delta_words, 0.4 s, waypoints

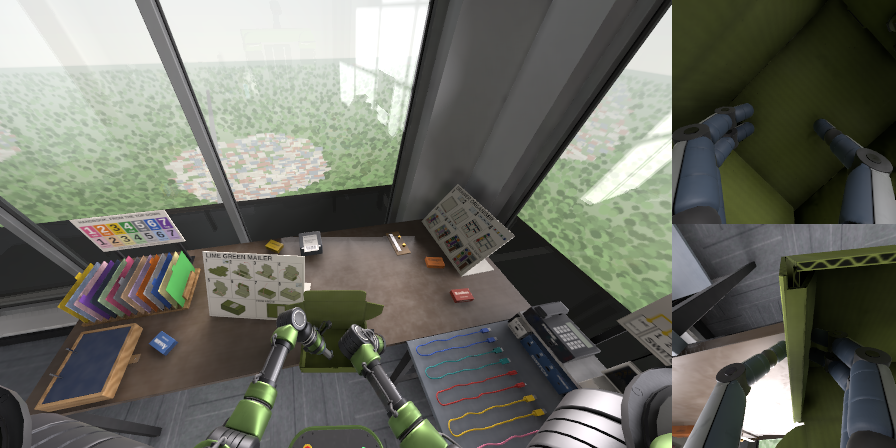R 126 939 306, 0 97 26, -100 0 -1, 19, tips 0 -1 143, 12 35 146, -12 33 146. L -49 951 321, 23 94 25, 65 5 -76, 66, tips 0 42 146, 12 -41 147, -12 -41 147. Base. Camera 974, 0 69 73, 100 0 0

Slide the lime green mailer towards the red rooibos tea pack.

R right 3 up 2 away 1 tipaway 0 close 18t500520489i500486498m500480496 L down 9 tipaway 0 open 2t500501500i500500501m500497500 B500500500
